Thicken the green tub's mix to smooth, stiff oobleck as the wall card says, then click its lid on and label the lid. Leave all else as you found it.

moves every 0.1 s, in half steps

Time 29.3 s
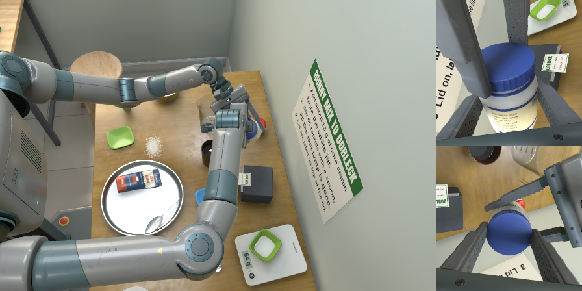C560 R540742405529583547493453588070e501685290 L548757407558561446419546465076e432753447

R498498498462390439500
R498496498466396441500
R496492496474422456500
R495488492485452473500
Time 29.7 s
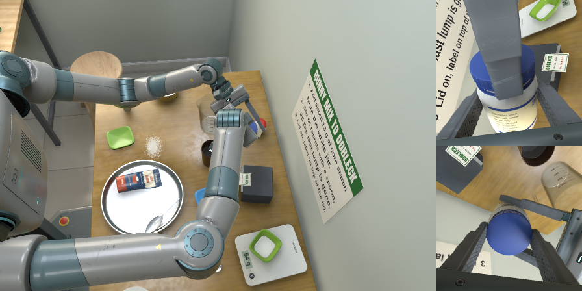C560 R540742405528584547436480574070e501680290 L548757407558561446419547465076e432753447

R495488492493480487500
hold
R496496496500498498500
R498498498
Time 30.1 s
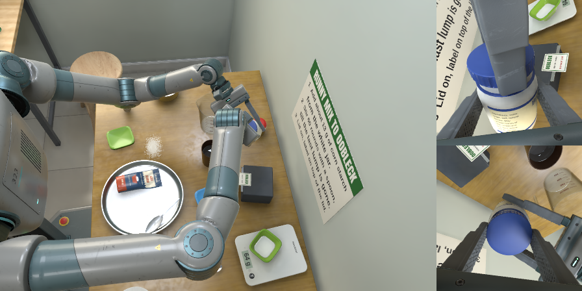C560 R540741404528583547431484571070e501679290 L548757407558561446419547465076e432753447

R498498498
hold
hold
hold
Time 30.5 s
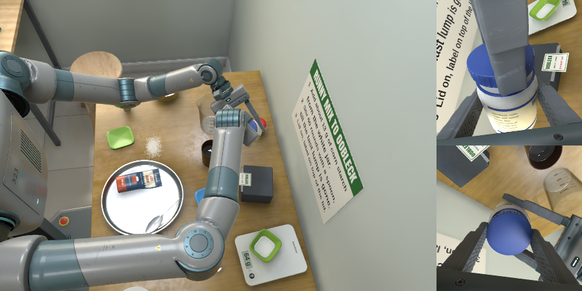C560 R540741404528583547431484570070e501679289 L548757407558561446419547465076e432753447

R496496496
hold
R496496496
hold
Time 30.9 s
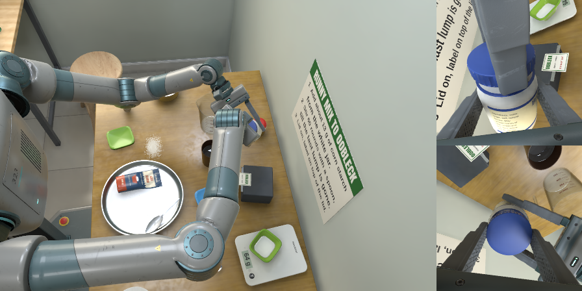C560 R539741404528583547431483570070e501679289 L548757407558561446419547465076e432753447

hold
hold
R493484489
R488472479500502502500
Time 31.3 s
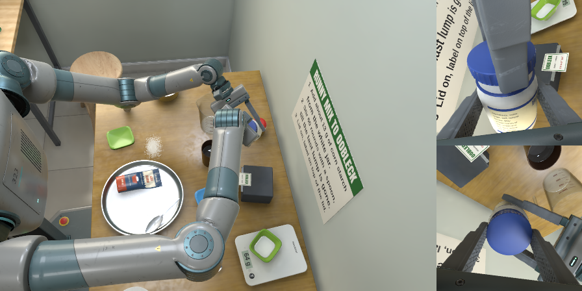C560 R539740404528583547431483570070e501678289 L548757407558561446419547465076e432753447

R478466456501514510500
R469472431502528520500
R458498398504554536500
R449524374505574548500
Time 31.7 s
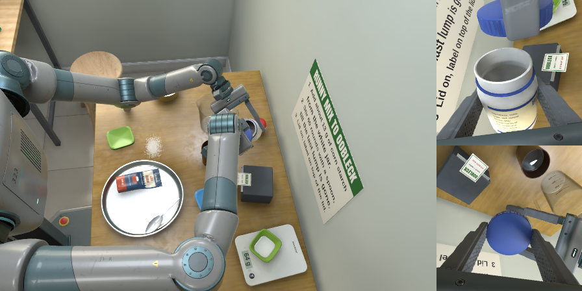C560 R534736392526586543449474582070e502675280 L548757407558561446419547465076e432753447

R444548361503590554500
R444560359502598556500
R443570367499602554500
R444582377499606550500
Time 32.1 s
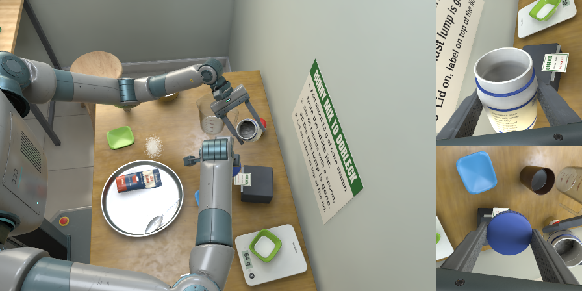C560 R525747369519593532512466593070e500680264 L548757406558561446419547465076e432753447

R441598391497608547500
R442610403494610545500
R444624417492612541500
R445634427490614537500e489576491
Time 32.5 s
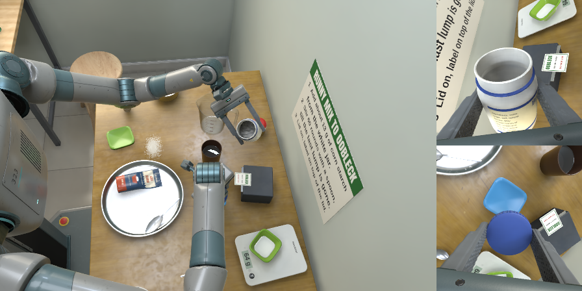C560 R515766352511598519573479565070e498690256 L548757406558561447419547465076e432753447

R446636437487612531500
R448632443484608526500
R453622450484598520500
R457612456485588516500
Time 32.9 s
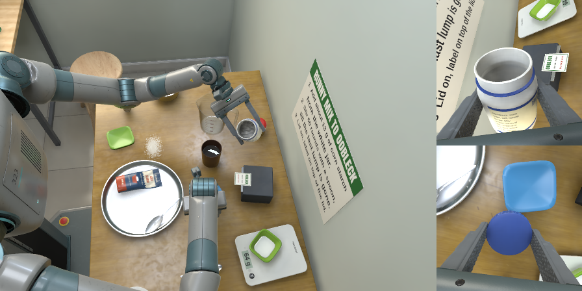C560 R507789343503600505599496510070e496704256 L548757406558561447419547465076e432753447

R466596465489568509500
R475582474493550507500
R486564485494528503500
R493550493
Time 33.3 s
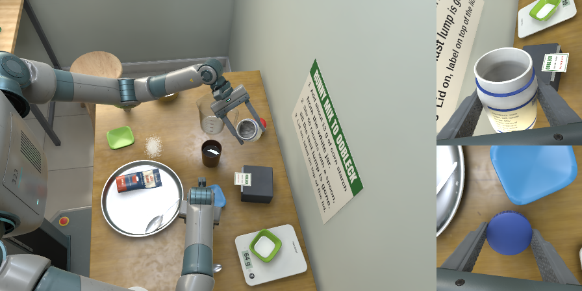C560 R503803339500600500598500482070e493714257 L548757406558561447419547465076e432753447

R496534498
R498520500
R498510500
hold
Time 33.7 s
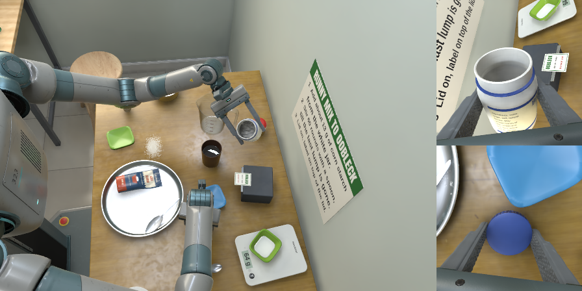C560 R503807339500600500598500481070e492717258 L548757406558561447419547465076e432753447

hold
hold
R498498500500500500522
hold
hold
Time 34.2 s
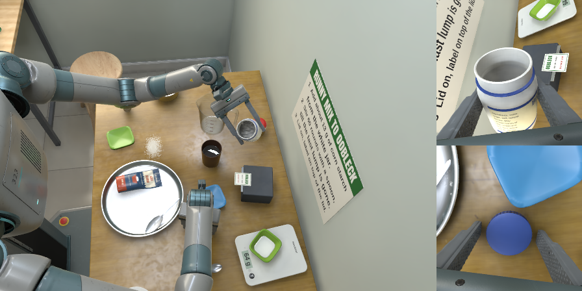C560 R503807339500600500598500481092e492717258 L548757406558561447419547465076e432753447

hold
R498494498
R498476498
R496456500498502502500
R476440516489512509500
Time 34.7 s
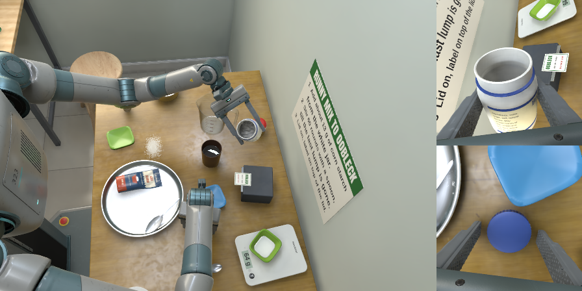C560 R503804339500600499598500481092e493715258 L548757406558561447419547465076e432753447

R450438539476528518500
R414448569454546527500
R390462587437558532460
R385468596429558531460e491500736
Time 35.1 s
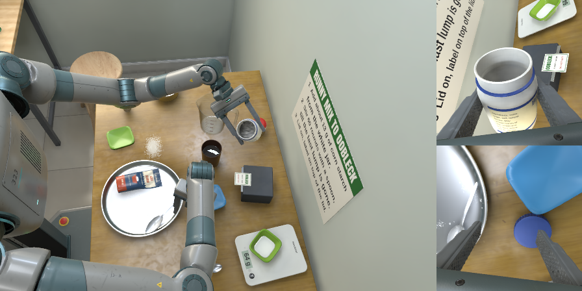C560 R491795348484597480591507458077e496714279 L548757406558561447419547465076e432753447

R400470590432552527460e480478723
R436476561453534515472e481470655
R469486529
hold
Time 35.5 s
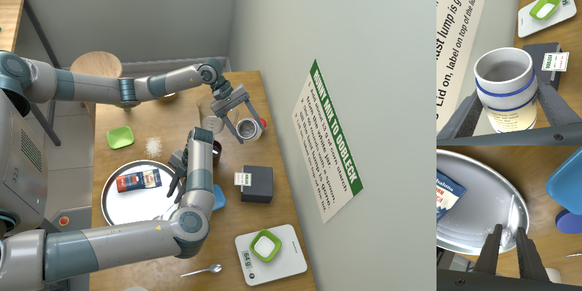C560 R478792361465583457578500437024e493710308 L548757407558561446419547465076e432753447

hold
hold
hold
hold
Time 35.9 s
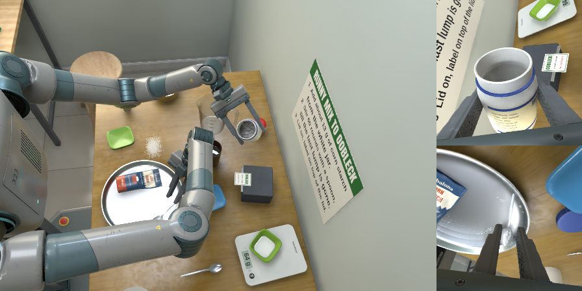C560 R478792361465583457577500437024e493710308 L548757406558561447419547465076e432753447

R498498498
R498500496
R493518489
R486540483500498500500
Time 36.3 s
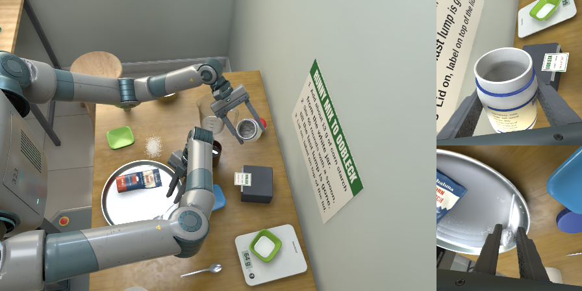C560 R478792360465584457578500437024e493711308 L548757407558561447419547465076e432753447

R480558478
R480560478
R484550479
R488534483
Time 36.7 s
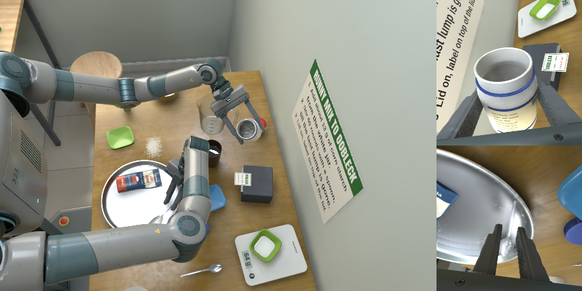C560 R475802357465583457578500438024e492717306 L548757407558561446419547465076e432753447

R493518491
R495508494
hold
hold
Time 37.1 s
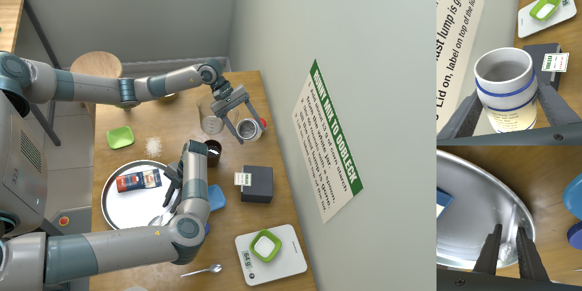C560 R474805356466583457578500438024e491718306 L548757407558561446419547465076e432753447

R498498498500500500476
hold
hold
hold
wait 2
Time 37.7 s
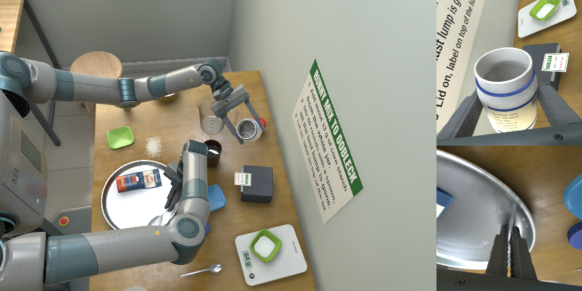C560 R474805356465583457578500438005e491718306 L548757407558561446419547465076e432753447

R500486498 L503498492
R500474496 L510500481502500498500
R502450496502498500500 L524504461504502496500
R505434491504494502500 L539508444505502493500
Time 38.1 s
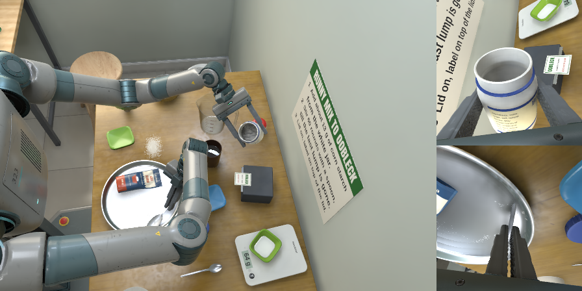C560 R475800356466584457579500438005e492716305 L550758403559561447419548466076e433753445

R518426480515478507500 L553510426507504489500
R534428462525458514500 L560512418507504489500
R559438442538432518500 L562516411509504487500
R575446426546412522500 L563516407509504485500
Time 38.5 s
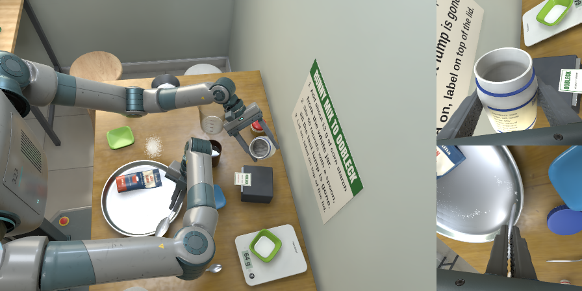C560 R482788350471588462592515463005e497708295 L561761389561559448422555471076e440752436

R586452419550396521500 L561520404510506483500
R590454419552388519500 L560522400512506481500
R593454422548384513500 L558524398514508477500
R593454426543384510500 L556526396516508474500
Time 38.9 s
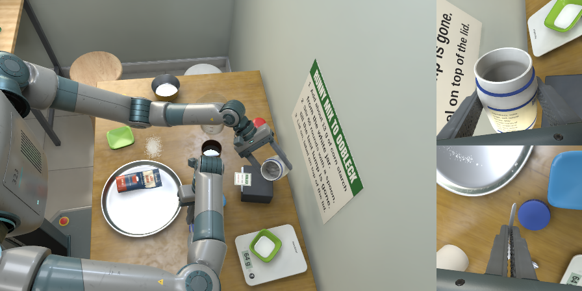C560 R497781336482595475591525532005e499700273 L572765372565556449427565478076e446751424

R591454429539384506500 L556530392517510472500
R592454431534384503500 L553530390519510470500
R590454431532384499500 L553532388521512468500
R588454431528386495500 L551532388521512468500
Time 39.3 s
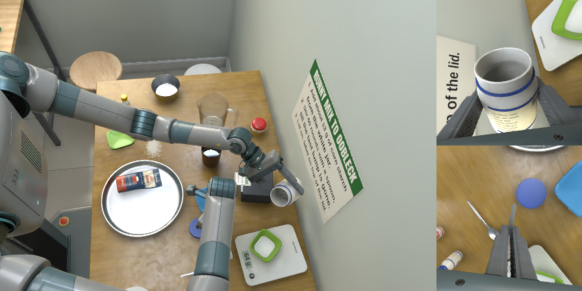C560 R513773324494599488548513587005e497693253 L582771353571549450439578491076e451750411

R588454435525386489500e472464404 L544532395519512468500
R586456437521388486500e471466414 L534534400519512470500
R587454443516388482500 L517536412519510470500
R585454445512390481500 L495538426519510470500
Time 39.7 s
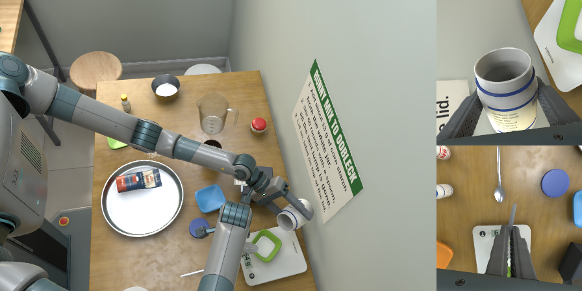C560 R529766313505600501485500599005e492687237 L588777336576542450453588504076e455746398

R578456454510402479500 L479534446516508474500
R561466466506424481500 L477524468508506483500
R538476480505450485500 L484508485503504492500
R519488490501474492500
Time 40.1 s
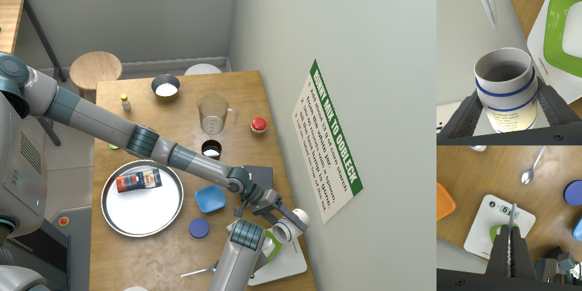C560 R539761307513599509445500583005e488684228 L585782330578537449462592510076e452749394

R506494497
hold
hold
hold
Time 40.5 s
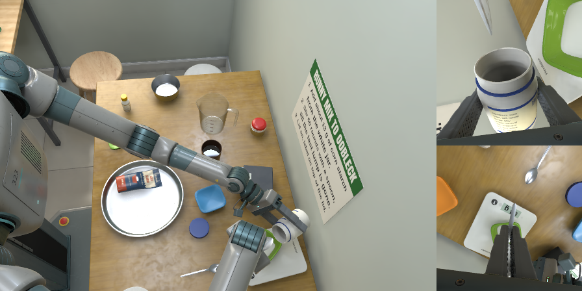C560 R539761307514599509443500582005e487684227 L585782330577538449462592511076e452749395

hold
R496498502 L494494503
R496498504
hold
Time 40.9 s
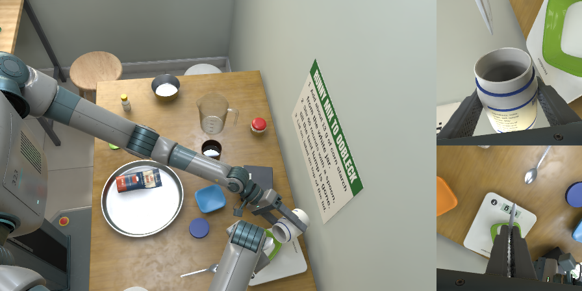C560 R539761307514599509443500582005e487684227 L585782331577538449462592511076e452750395

hold
hold
R509506511500498500500
R522516522
R540530536
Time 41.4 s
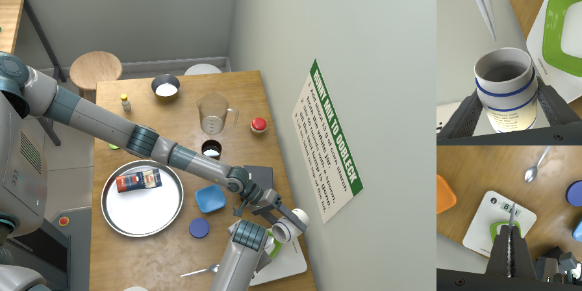C560 R541762308513599510442500582005e489685229 L584782330578538449462592511076e452750395

R551540543 L496496502
R555544545
R554540543502500498500
R550534539502500496500
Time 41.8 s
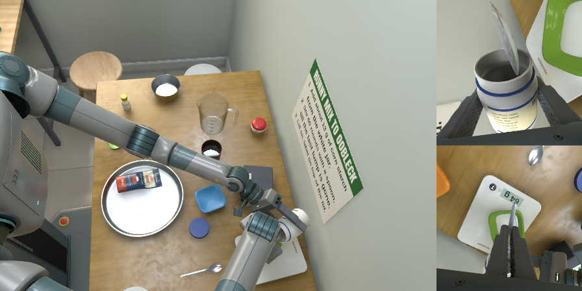C560 R550769316513599510442499582005e493689240 L585782331577538449462592511076e452750395

R548528535503500494500
R546522534503500492500
R541520532505500491500
R535516529509500487500
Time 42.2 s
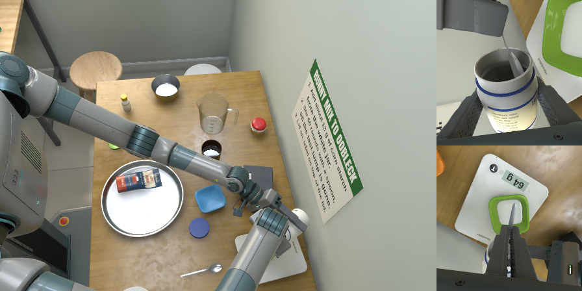C560 R559774321516598512442500582005e496693248 L584782331577538449462592511076e452750395

R526516522512500481500
R515514513519500472500
R505512506523500468500
R494506499525500467500
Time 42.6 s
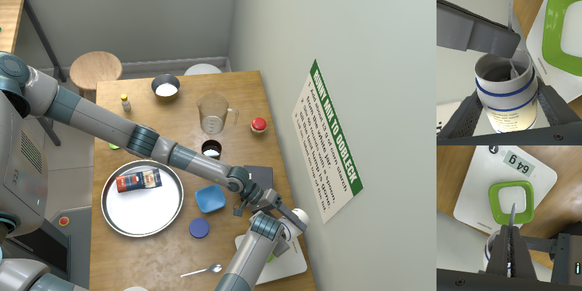C560 R563777324529594520442500582005e493697243 L585782331577538449462592511076e452750395

R483504492521500470500
R468502481516500478500e465516433
R453500473511500487500
R444498465505500493500
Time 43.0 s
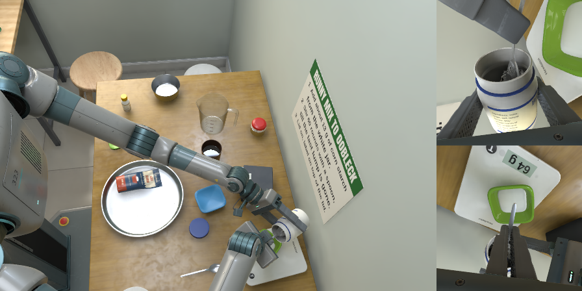C560 R559778321542586530442500582005e487700230 L584782331577538449462592511076e452750395

R440498462504500496500
R440494460
R440490460500500500500
R442486462
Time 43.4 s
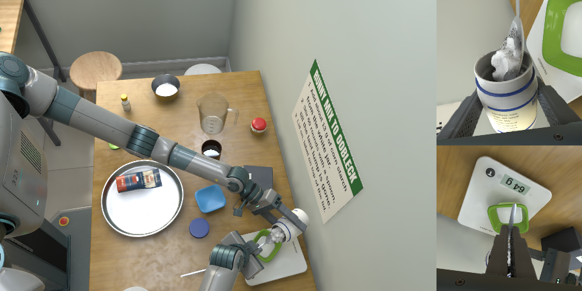C560 R549778314544584531442500582005e481700220 L584782331577538449462592511076e452750395

R446486465
R457488474498500502500
R470490483
R483494492
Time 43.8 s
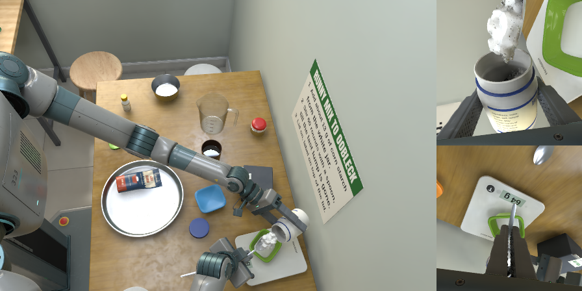C560 R541776309543585530442500582005e476699214 L584782331577538449462592511076e452750395

hold
hold
hold
R496498500496500504500
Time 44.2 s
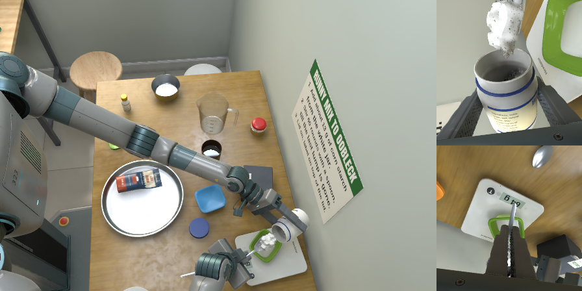C560 R540776308543585530442500582005e476698213 L585782331577538449462592511076e452750395

R496498498493500511500
R497500494484500522500
R497500492475498529500
R497500492463496530500
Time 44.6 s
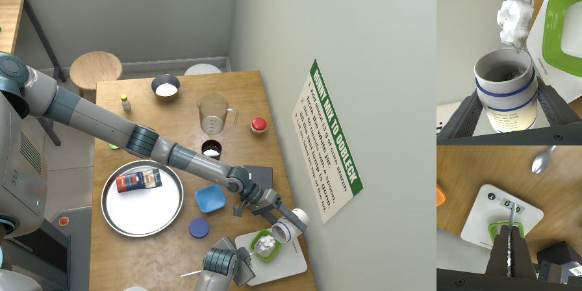C560 R540776307533591524442500582005e480696218 L584782331578538449462592511076e452750395

R497496492454490525500
R499490494445482511500
R501486494438476500500
R500482498431470493500
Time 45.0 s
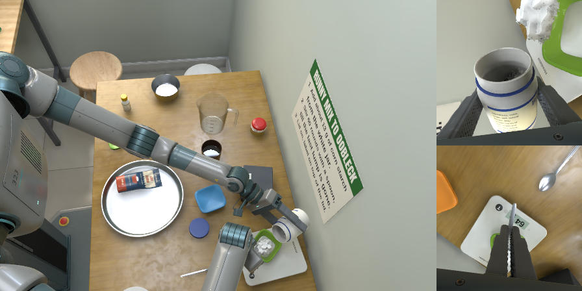C560 R541776306523597498435517574005e490690233 L585782331578538449462592511076e452750395

R500480502429466489500e552468623
R501480506430466487500e547472630
R501482508436468486500
R499488506455478490500
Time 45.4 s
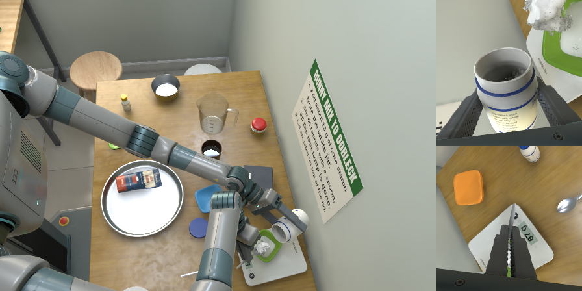C560 R541773306533588465425547546005e498685253 L584782331577538449462592511076e452750395

hold
hold
hold
hold
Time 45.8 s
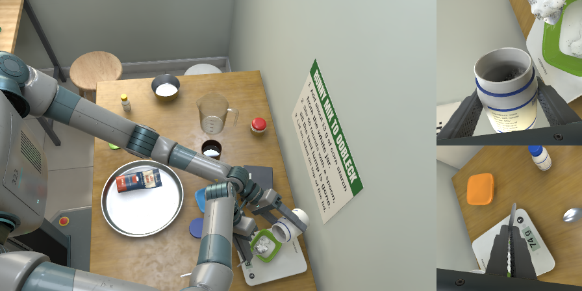C560 R541772306537583458424553537005e499684258 L584782331577538449462592511076e452750395

hold
hold
hold
hold
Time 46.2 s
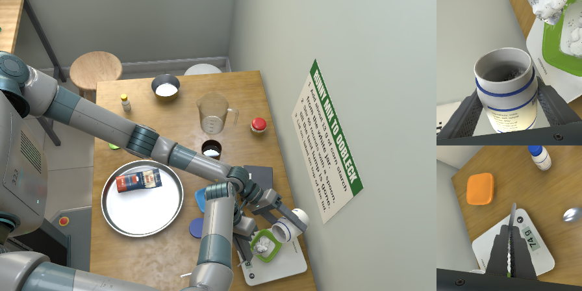C560 R541773307536583458424553537005e499684258 L584782331577538449462592511076e452750395

hold
hold
hold
R498496502496496498500
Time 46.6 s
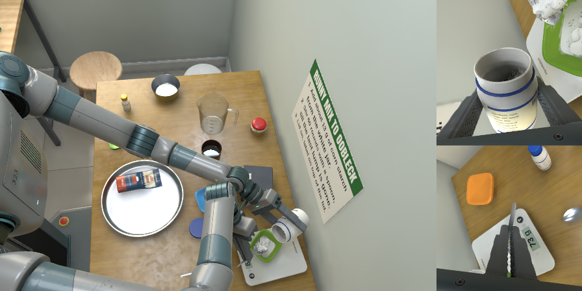C560 R541773307536583458424553538005e499684258 L584782331577538449462592511076e452750395

R498494504492494497500
R498494504490494497500
hold
hold
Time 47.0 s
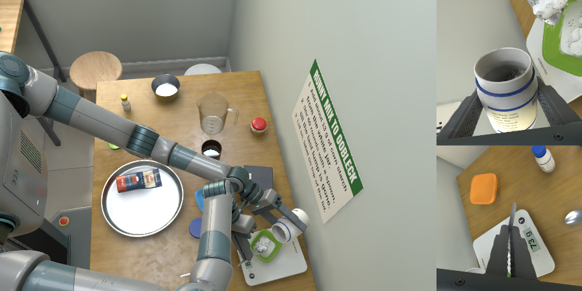C560 R541772307539581455423555533005e500684261 L585782331578538449462592511076e452750395

hold
hold
hold
R498494502494494499500
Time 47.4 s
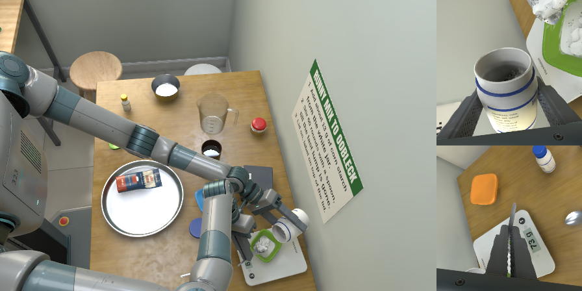C560 R541772307539580455423555533005e500684261 L584782331577538449462592511076e452750395

R500492502488490499500
R500492504488490499500
hold
hold
